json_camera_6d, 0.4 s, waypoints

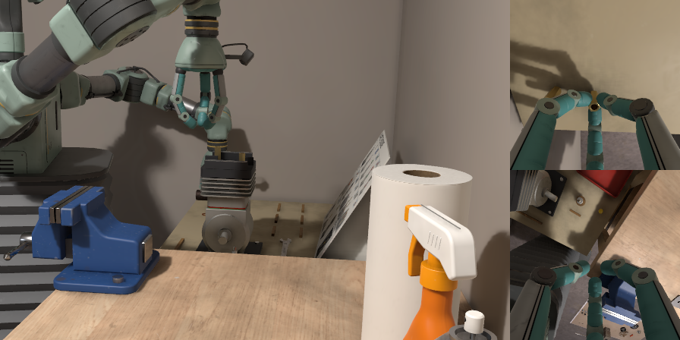R -99 -91 1125, -3 98 21, -10 20 -97, 16, tips 0 -16 147, 14 9 147, -14 8 146. L -113 88 1836, -2 98 21, 46 19 -87, 7, tips 0 11 146, 11 -6 145, -10 -6 145. Base. Camera 494, 3 -98 -21
{"right": {"position": [-0.099, -0.091, 1.125], "rotation": [0.995, 0.049, -0.088, -0.096, 0.203, -0.974], "gripper": 0.016, "thumb": [0.000, -0.016, 0.147], "index": [0.014, 0.009, 0.147], "middle": [-0.014, 0.008, 0.146]}, "left": {"position": [-0.113, 0.088, 1.836], "rotation": [0.889, -0.077, 0.451, 0.457, 0.194, -0.868], "gripper": 0.007, "thumb": [0.000, 0.011, 0.146], "index": [0.011, -0.006, 0.145], "middle": [-0.010, -0.006, 0.145]}, "base": [0.000, 0.000, 0.000]}

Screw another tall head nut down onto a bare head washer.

{"right": {"position": [-0.099, -0.090, 1.125], "rotation": [0.995, 0.040, -0.090, -0.097, 0.203, -0.974], "gripper": 0.017, "thumb": [0.000, -0.016, 0.147], "index": [0.014, 0.009, 0.147], "middle": [-0.014, 0.008, 0.146]}, "left": {"position": [-0.113, 0.067, 1.831], "rotation": [0.889, -0.077, 0.451, 0.457, 0.194, -0.868], "gripper": 0.000, "thumb": [0.000, -0.006, 0.136], "index": [-0.009, 0.005, 0.132], "middle": [0.011, 0.006, 0.131]}, "base": [0.000, 0.000, 0.000]}
